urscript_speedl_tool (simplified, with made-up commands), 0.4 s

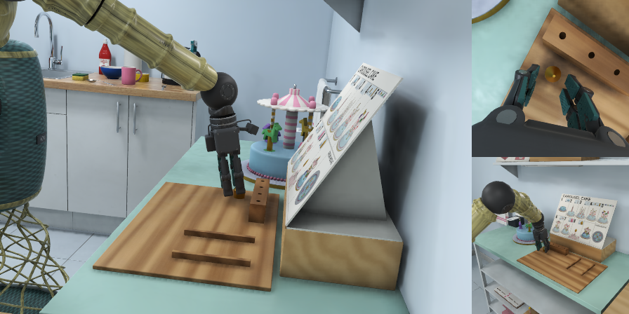R 19 362 1127, 21 98 3, 13 0 -99, 50. Base. Camera 1244, 2 25 97, 100 -8 0

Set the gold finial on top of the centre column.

speedl(in_tool([-0.005, 0.002, 0.023, 0.00, 0.00, 0.00]), a=5)
rq_move(141)
set_base([0.000, 0.000, 0.000])
